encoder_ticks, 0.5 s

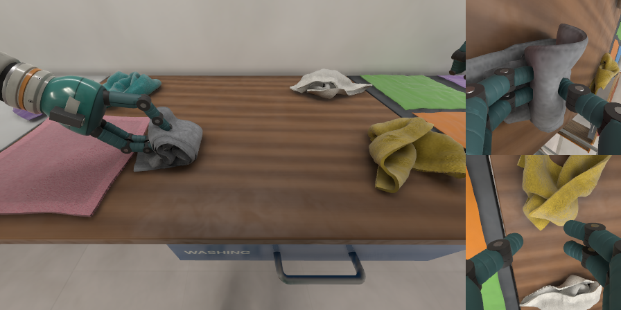R joints 79 87 -75 94 108 -75 -67, 457 -384 951, 0 18 -98, 0 98 18, 40, tips 0 -29 145, 12 28 146, -12 28 147. L joints 37 64 -46 106 -75 39 -55, 439 141 844, 21 -77 -60, 14 -58 80, 19, tips 0 20 145, 12 -16 146, -12 -17 146. Torso joints 478. Base. Head 0 45. Camera 189 0 1035, 71 0 -71, 0 -100 0
2947,3035,1195,3121,3279,1191,1282,40,0,-29,145,12,28,146,-12,28,147,2471,2776,1525,3249,1196,2491,1426,19,0,20,145,12,-16,146,-12,-17,146,478,0,0,2048,2049,2560

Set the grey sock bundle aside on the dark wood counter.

2947,3036,1195,3121,3279,1191,1282,40,0,-29,145,12,27,147,-12,28,147,2483,2785,1519,3257,1186,2497,1449,32,0,26,145,12,-24,146,-12,-24,146,478,0,0,2048,2049,2560
